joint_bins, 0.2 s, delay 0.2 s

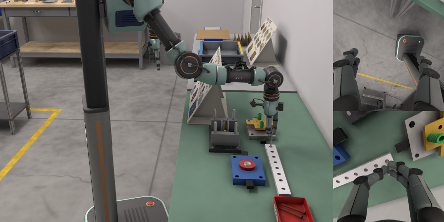R joints 24 23 60 23 -82 -62, 545 -432 79, 8 2 -100, 63 77 7, 0, tips 0 -9 146, 12 7 146, -12 8 147. L joints -43 72 130 49 -68 132, 254 369 154, 0 0 -100, 0 -100 0, 126, tips 0 75 145, 12 -74 147, -12 -74 147. Torso joints 919. Base. Camera -177 -1666 783, 21 89 -40, 97 -24 -2

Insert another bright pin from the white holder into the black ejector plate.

128 128 129 128 127 128 0 128 128 128 128 128 128 128 128 128 128 128 128 128 128 128 255 128 128 128 128 128 128 128 128 128 128 128 128 128
